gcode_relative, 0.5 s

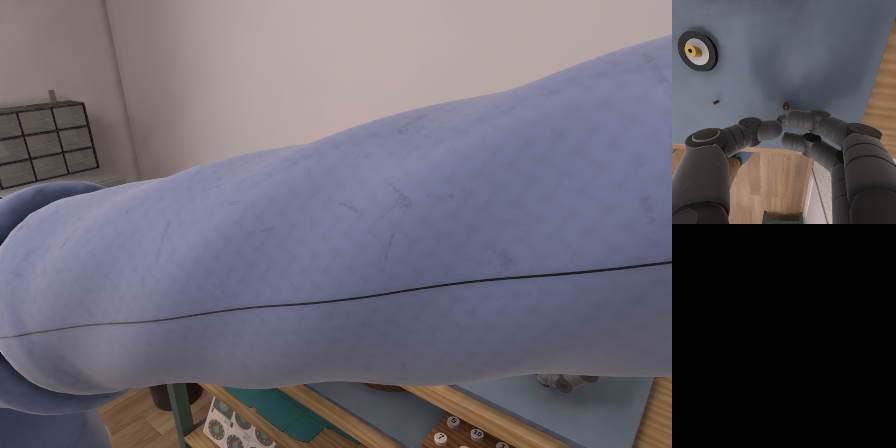R 613 -530 45, -1 1 -100, -1 -100 -1, 1, tips 0 -14 158, 15 12 160, -15 8 159. Base. Camera 29 -657 506, 69 61 -39, 65 -76 -3

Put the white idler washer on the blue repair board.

G91 G1 X4.8 Y-0.7 Z-5.7 A0.0 B0.0 C0.0 S0.1
